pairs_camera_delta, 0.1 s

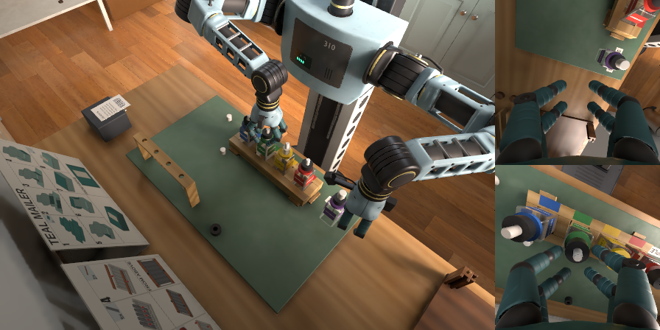R 53 -84 918, 0 57 82, 92 32 -22, 40, tips 18 -28 131, 19 28 131, -19 18 129, -19 -18 129. L 235 119 687, 0 56 83, 47 -73 49, 30, tips 18 23 131, 19 -23 131, -19 -24 132, -19 23 131. Base. Camera 1659, 1 -56 -83

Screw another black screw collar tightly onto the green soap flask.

R: position x=+0 y=+0 z=+0 grip=+1 thumb thumb_x=+0 thumb_y=+0 thumb_z=+0 index index_x=+0 index_y=+0 index_z=+0 middle middle_x=+0 middle_y=+8 middle_z=+2 ring ring_x=+0 ring_y=-9 ring_z=+2 | L: position x=+0 y=+0 z=+0 grip=+1 thumb thumb_x=+0 thumb_y=+1 thumb_z=+0 index index_x=+0 index_y=-1 index_z=+0 middle middle_x=+0 middle_y=+0 middle_z=+0 ring ring_x=+0 ring_y=+1 ring_z=+0 | base forward=+0 left=+0 turn_left=+0.0
